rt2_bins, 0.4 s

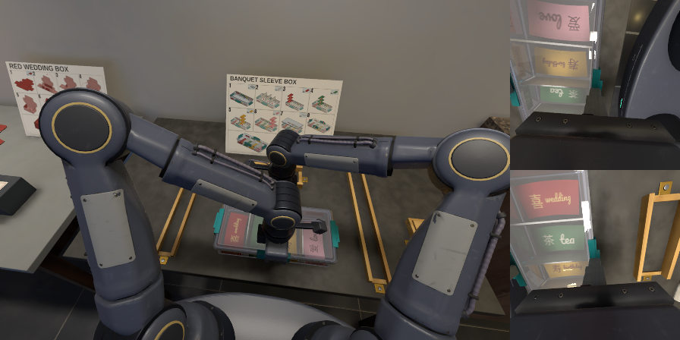R 431 -8 77, 2 0 -100, 100 2 2, 0. L 271 -11 77, -2 0 -100, -100 -1 2, 0. Base. Camera 50 10 654, 65 9 -76, 13 -99 0

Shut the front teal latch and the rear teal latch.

0 128 90 164 128 129 128 255 127 166 164 128 127 128 254 128 128 128
